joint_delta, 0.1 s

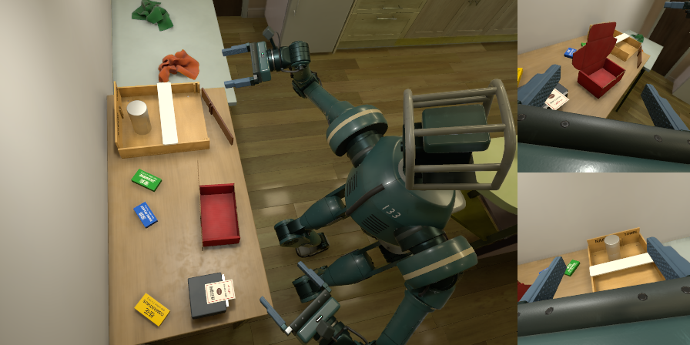R joints -7 66 61 134 -121 85 25, 378 -480 1132, 92 -27 -28, -26 -96 6, 110. L joints 35 30 0 120 -87 79 -17, 441 125 1050, 32 -92 -22, -94 -34 6, 110. Torso joints 278. Base. Camera 643 188 1817, -29 -40 -87, -92 36 14

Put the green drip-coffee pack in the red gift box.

R500499500500500500499500 L501500499500500500501500 B526470495
